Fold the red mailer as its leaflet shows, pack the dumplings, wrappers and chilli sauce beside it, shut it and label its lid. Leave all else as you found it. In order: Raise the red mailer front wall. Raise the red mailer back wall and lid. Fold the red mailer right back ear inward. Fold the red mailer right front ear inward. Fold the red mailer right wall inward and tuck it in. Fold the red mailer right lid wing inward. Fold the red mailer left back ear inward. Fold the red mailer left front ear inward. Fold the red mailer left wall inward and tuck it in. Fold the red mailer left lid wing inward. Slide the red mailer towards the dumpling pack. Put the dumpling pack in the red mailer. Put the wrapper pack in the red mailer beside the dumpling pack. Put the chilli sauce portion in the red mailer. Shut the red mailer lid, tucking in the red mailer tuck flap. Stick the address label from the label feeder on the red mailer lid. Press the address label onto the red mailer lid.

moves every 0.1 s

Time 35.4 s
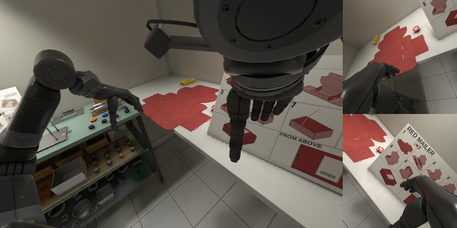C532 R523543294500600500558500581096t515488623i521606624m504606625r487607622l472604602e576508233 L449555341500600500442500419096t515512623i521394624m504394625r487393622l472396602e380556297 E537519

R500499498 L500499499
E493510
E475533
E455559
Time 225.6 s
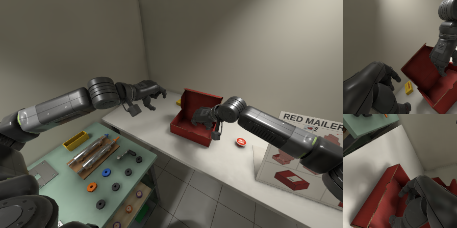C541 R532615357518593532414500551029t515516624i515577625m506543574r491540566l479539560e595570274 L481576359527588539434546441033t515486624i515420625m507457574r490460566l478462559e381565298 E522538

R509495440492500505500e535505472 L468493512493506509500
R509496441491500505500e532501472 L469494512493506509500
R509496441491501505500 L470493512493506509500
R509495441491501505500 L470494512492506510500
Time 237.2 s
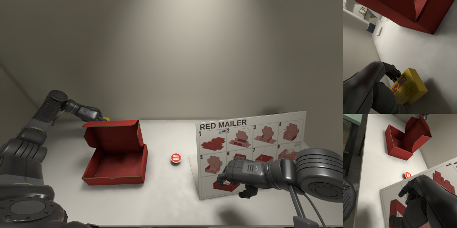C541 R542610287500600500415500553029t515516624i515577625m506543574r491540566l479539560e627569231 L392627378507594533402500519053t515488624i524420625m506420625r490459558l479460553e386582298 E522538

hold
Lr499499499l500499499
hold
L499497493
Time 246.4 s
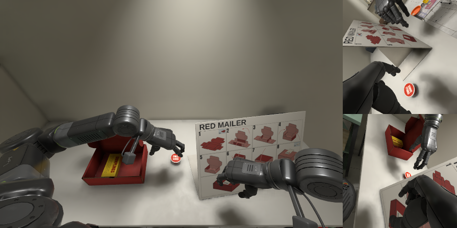C541 R542610287500600500415500553029t515516624i515577625m506543574r491540566l479539560e626569232 L490612321500598517400500500096t515512623i524394624m506394625r490460566l479461559e390580305 E522538

Le494473504
Le494476503
Le496476503
Le497477503
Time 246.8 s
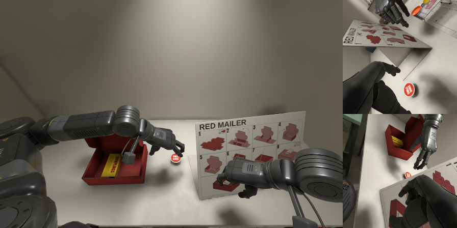C541 R542610287500600500415500553029t515516624i515577625m506543574r491540566l479539560e626570232 L490612321500598517400500500096t515512623i524394624m506394625r490460566l479461559e389570307 E522538

Le498478503
Le500480503
Le498480502
Le500480502
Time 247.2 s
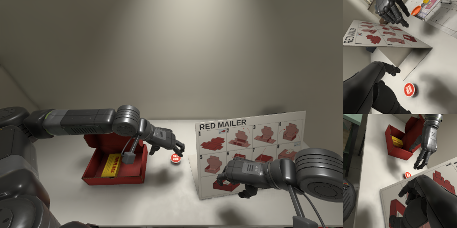C541 R542610287500600500415500553029t515516624i515577625m506543574r491540566l479539560e626569232 L490612321500598517400500500096t515512623i524394624m506394625r490460566l479461559e388562308 E522538

Le501481502
Le501480502
Le501478502
Le502478502
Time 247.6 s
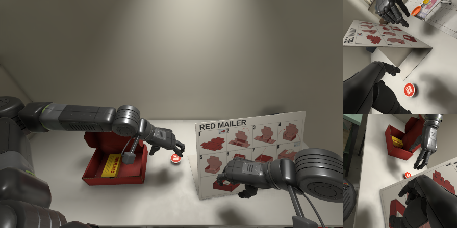C541 R542610287500600500415500553029t515516624i515577625m506543574r491540566l479539560e626569232 L490612321500598517400500500096t515512623i524394624m506394625r490460566l479461559e389554308 E522538

Le503479502
Re500498500 Le504478501
Le504477501
hold
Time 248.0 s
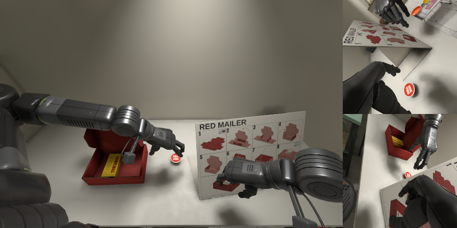C541 R541610287500600500415500553029t515516624i515577625m506543574r491540566l479539560e626569232 L490612321500598517400500500096t515512623i524394624m506394625r490460566l479461559e390545309 E522538

hold
hold
hold
hold
L511500520500494500500e513492511
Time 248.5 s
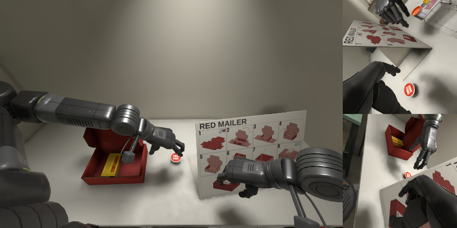C541 R541609287500600500415500553029t515516624i515577625m506543574r491540566l479539560e627569232 L489611321500598517400500500096t515512623i524394624m506394625r490460566l479461559e390543309 E522538

L522500540500487500500
L530500553499484500500
L530501553498484500500
L530501553498485499500e540496523
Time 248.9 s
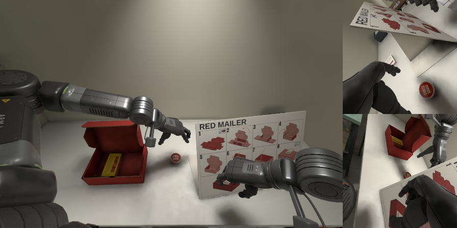C541 R541610287500600500415500553029t515516624i515577625m506543574r491540566l479539560e626569232 L499612338497599515402500482096t515512623i524394624m506394625r490460566l479461559e402541318 E522538

L530503551498487499500e540497521
L530504550498489499500e542501520
L532507550498491499500e542504518
L537508545498494499500
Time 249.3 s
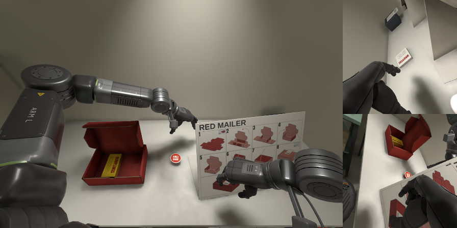C541 R542611287500600501415500553029t515516624i515577625m506543574r491540566l479539560e626569232 L511615358496599511406500467096t515512623i524394624m506394625r490460566l479461559e419541326 E522538

L542511538499497499500
L549512524501500499500
L554514511503502500500e555512509
L557514501505504501500e558509505
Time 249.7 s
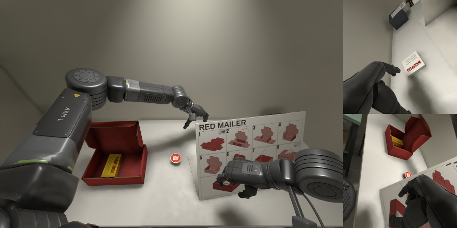C541 R541611287500600500415500553029t515516624i515577625m506543574r491540566l479539560e626569231 L526619368496599510406500465096t515512623i524394624m506394625r490460566l479461559e438546330 E522538

L558514498505505501500e558511501
L558514497505505501500
L554513498505504501500
L536509498504503501500
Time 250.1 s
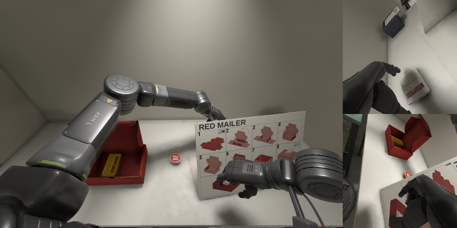C541 R541610287500600500415500553029t515516624i515577625m506543574r491540566l479539560e626569232 L551625368495598517404500472096t515512623i524394624m506394625r490460566l479461559e460551330 E522538

hold
hold
hold
hold
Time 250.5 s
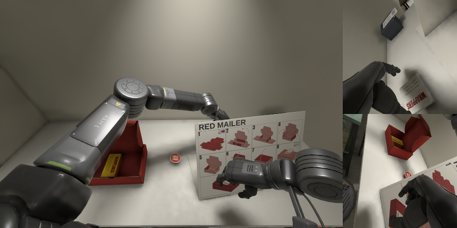C541 R541610287500600500416500553029t515516624i515577625m506543574r491540566l479539560e626569232 L555626368494598519404500473096t515512623i524394624m506394625r490460566l479461559e464553329 E522538

hold
L499514501t500499500i500501500
L498528502t500497501i500503501m500503500
L497533501t500495501i500503501m500504500
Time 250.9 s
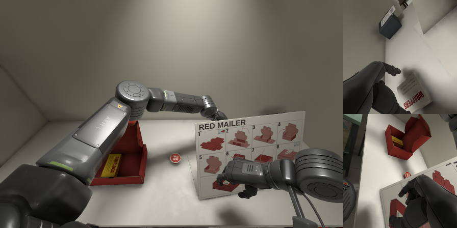C541 R541610287500600500415500553029t515516624i515577625m506543574r491540566l479539560e626569232 L555630369494598519404500473096t516511623i524397625m506394625r490460566l479461559e465556329 E522538

L498526501t500498501i500499500m500503500e506515498
L499514499
hold
L499499499
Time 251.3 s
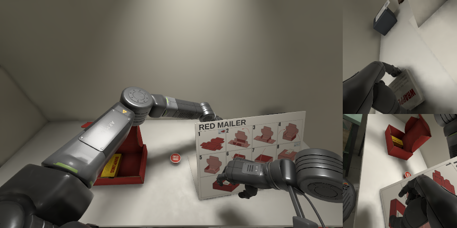C541 R541610287500600500415500553029t515516624i515577625m506543574r491540566l479539560e626569231 L554639369494598519404500473096t515509624i524397625m506397625r490460566l479461559e466560329 E522538

Lt500496500i500502500m500503500
Lt500491500i500507500m500508500
Lt499488500i500511500m500512500
Lt499495500i500511500m500511500
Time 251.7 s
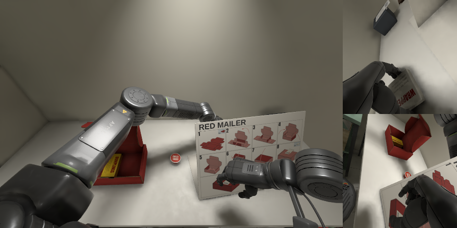C541 R541610287500600500415500553029t515516624i515577625m506543574r491540566l479539560e626569232 L554639369495598519404500473080t515500624i524405626m506405625r490460566l479461559e467560329 E522538

Lt500495500i500504500m500505500
Lt500493501i500499500m500499500
Lt501487501i500499500m500501500r500500498l500499498
Li500502501r500500497l501500497
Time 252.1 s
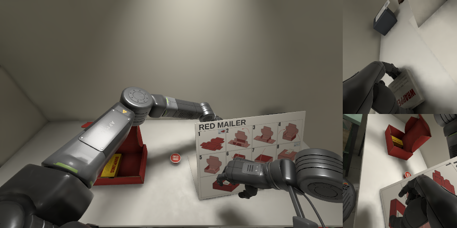C541 R541610287500600500415500553029t515516624i515577625m506543574r491540566l479539560e626569232 L554639369495598519404500473077t515498625i524406625m506406625r490460565l478461559e467560329 E522538

Lt500491500i499505501m500505500r500500497l501499497
Lm500506500r500500497l501499498
L499496500r500500497l500500498
L499484500r500500497l500500498
